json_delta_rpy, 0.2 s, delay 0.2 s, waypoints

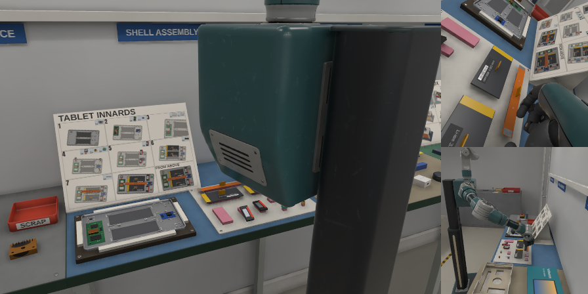R 490 -337 38, 0 1 -100, 38 93 1, 22, tips 16 21 106, 17 72 108, 6 44 74, -10 40 66, -21 40 59. Base. Camera -290 382 530, 74 -57 -35, -61 -79 0

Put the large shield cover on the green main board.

{"arm": {"position": {"x": 2.3, "y": -27.5, "z": -1.6}, "rotation": {"roll": -0.4, "pitch": -0.1, "yaw": 7.4}, "thumb": {"thumb_x": 0.2, "thumb_y": 0.2, "thumb_z": 0.0}, "index": {"index_x": 0.1, "index_y": -0.6, "index_z": -0.7}, "middle": {"middle_x": 0.0, "middle_y": 0.0, "middle_z": 0.1}, "ring": {"ring_x": -0.1, "ring_y": -0.9, "ring_z": -1.0}, "little": {"little_x": -0.5, "little_y": -0.2, "little_z": 0.0}}, "base": {"forward": -0.2, "left": -0.1, "turn_left": 0.0}}
